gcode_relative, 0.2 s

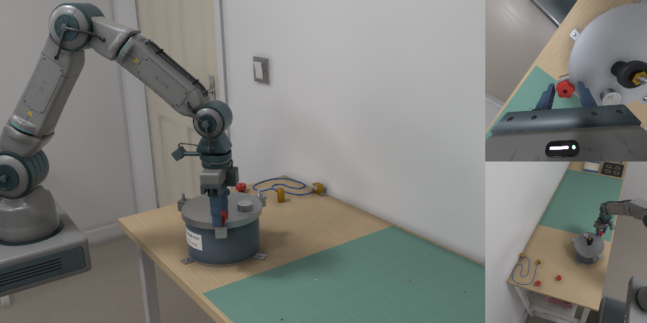R 416 -339 139, 0 0 -100, 69 72 0, 45. Camera -119 -1379 645, 48 82 -31, 86 -51 -5

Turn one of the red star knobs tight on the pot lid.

G91 G1 X0.0 Y0.1 Z0.0 A-0.4 B0.3 C25.5 S44.6
